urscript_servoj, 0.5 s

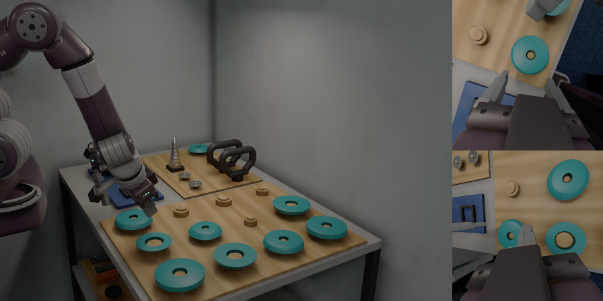R joints 23 -13 60 114 84 25 -110, 359 -214 79, 41 29 -87, 17 -96 -24, 0. L joints -37 13 36 108 73 16 -112, 327 -89 72, 7 -39 -92, -98 -19 0, 79. Torso joints 676. Base. Camera 16 -1146 579, 48 81 -33, 86 -51 1
servoj([0.4057, -0.2290, 1.0483, 1.9853, 1.4711, 0.4435, -1.9198]) # right
rq_move(255) # right
servoj([-0.6486, 0.2207, 0.6306, 1.8929, 1.2764, 0.2845, -1.9550]) # left
rq_move(42) # left
set_torso([0.676])
set_base([0.000, 0.000, 0.0000])

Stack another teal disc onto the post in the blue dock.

servoj([0.3979, -0.1986, 1.1230, 1.9466, 1.6190, 0.4394, -2.0752]) # right
servoj([-0.6695, 0.2386, 0.7334, 1.7935, 1.3605, 0.2716, -2.0224]) # left
set_torso([0.675])
set_base([0.000, 0.000, -0.0001])
